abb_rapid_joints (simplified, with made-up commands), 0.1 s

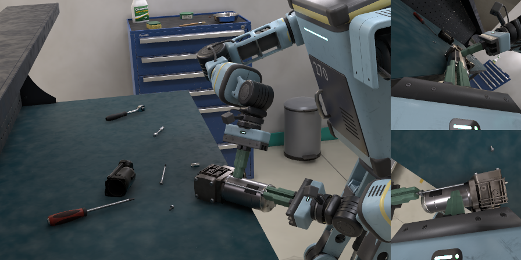R joints 90 10 -98 113 -134 75 62, 373 83 86, 32 30 -90, 71 -70 2, 0. L joints 10 65 -55 120 -125 -34 3, 316 181 68, 70 -71 2, -64 -62 45, 7. Torso joints 467. Base. Camera 655 1385 697, -13 -93 -34, -99 15 -5
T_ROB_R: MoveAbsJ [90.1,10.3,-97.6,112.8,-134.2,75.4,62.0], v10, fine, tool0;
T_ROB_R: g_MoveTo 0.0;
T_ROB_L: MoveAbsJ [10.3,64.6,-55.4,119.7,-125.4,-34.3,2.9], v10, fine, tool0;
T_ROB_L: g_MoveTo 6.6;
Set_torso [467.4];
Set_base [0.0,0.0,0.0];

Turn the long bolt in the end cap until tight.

T_ROB_R: MoveAbsJ [89.5,10.1,-98.2,111.6,-134.4,74.7,61.7], v60, fine, tool0;
T_ROB_L: MoveAbsJ [9.6,64.6,-54.5,120.0,-125.6,-33.7,-1.4], v40, fine, tool0;
T_ROB_L: g_MoveTo 16.6;
Set_base [0.0,-0.1,0.0];
